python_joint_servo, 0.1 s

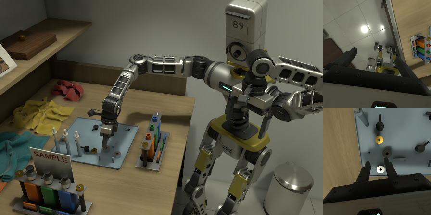R joints 90 50 -104 81 -98 73 77, 535 -335 92, 13 -12 -98, -69 -73 0, 39. L joints 154 44 -123 95 -46 103 -137, 370 236 443, 0 0 -100, 0 -100 0, 110. Torso joints 437. Base. Camera 1058 590 977, -57 -61 -55, -74 67 4
right.servo_j([1.575, 0.868, -1.823, 1.412, -1.707, 1.279, 1.344])
right.gripper.move(0.039)
left.servo_j([2.696, 0.760, -2.142, 1.655, -0.802, 1.805, -2.387])
left.gripper.move(0.110)
torso.move(0.437)
base.move(0.000, 0.000, 0.000)

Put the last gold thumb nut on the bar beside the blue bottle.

right.servo_j([1.507, 0.865, -1.826, 1.272, -1.735, 1.160, 1.123])
